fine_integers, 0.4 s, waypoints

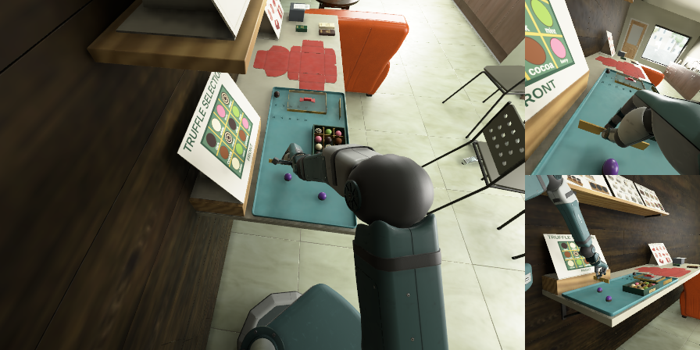R 338 598 88, -18 36 -91, 81 59 7, 0, tips 15 41 124, 17 52 126, 6 45 63. Base. Head 55 58. Camera -21 230 797, 30 43 -85, 82 -57 0
33789,59781,8820,-12421,-24908,-3552,0,1536,4078,12405,1668,5249,12588,648,4473,6255,0,0,0,9589,10137

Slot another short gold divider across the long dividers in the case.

33789,59781,8820,-12399,-24898,-3554,0,1610,5077,12055,1842,4193,12191,648,4475,6245,4956,0,-2,9568,10135
